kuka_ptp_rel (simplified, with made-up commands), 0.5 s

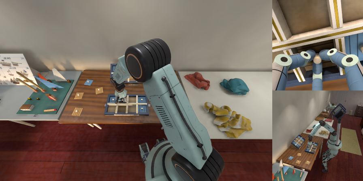R joints -24 39 100 -6 34 -3, 447 212 30, 0 0 -100, 85 53 0, 9, tips 0 -13 146, 11 6 146, -11 6 146. Torso joints 274. Base. Camera 43 193 713, 56 -14 -82, -24 -97 0

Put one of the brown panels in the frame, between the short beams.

PTP_REL {A1 0.03, A2 -0.10, A3 -0.08, A4 0.03, A5 0.18, A6 -0.07}
GRIP(26.9)
SET_thumb({thumb_x 0.0, thumb_y -18.9, thumb_z 5.8})
SET_index({index_x 19.9, index_y 13.1, index_z 8.1})
SET_middle({middle_x -20.7, middle_y 12.2, middle_z 7.8})
